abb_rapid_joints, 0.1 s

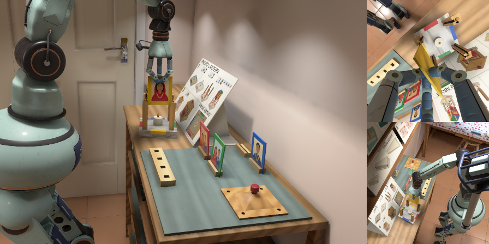R joints -22 8 118 -3 46 3, 368 151 232, 2 2 -100, 93 36 2, 1, tips 0 -10 143, 9 4 144, -6 1 143. Torso joints 290. Base. Camera 127 -1054 533, 26 90 -35, 97 -25 6
MoveAbsJ [-22.0,8.3,117.8,-2.9,46.1,2.6], vmax, fine, tool0;
g_MoveTo 1.2;
Set_thumb [0.0,-9.7,143.3];
Set_index [9.2,4.5,143.8];
Set_middle [-5.9,1.1,142.5];
Set_torso [289.6];
Set_base [0.0,0.0,0.0];

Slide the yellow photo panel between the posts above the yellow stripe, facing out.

MoveAbsJ [-22.0,10.4,119.3,-3.1,42.6,2.9], vmax, fine, tool0;
g_MoveTo 0.0;
Set_thumb [0.0,-2.7,139.7];
Set_index [-6.0,-4.3,134.4];
Set_middle [7.5,-0.7,135.2];
